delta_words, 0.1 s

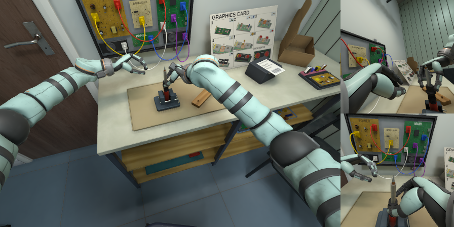R -25 388 458, -66 74 7, 10 0 99, 16, tips 11 18 105, 13 57 105, 5 36 63. L -114 361 496, 82 57 -7, -43 53 -73, 7, tips 13 -30 105, 18 -49 106, 4 -49 106. Camera 514, -2 79 61, 100 2 0

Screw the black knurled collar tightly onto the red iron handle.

R left 8 down 1 away 6 tipaway 0 close 3t503503499i500500500m500500499 L left 1 down 1 tipaway 0 close 1t500500500i500500500m500500500
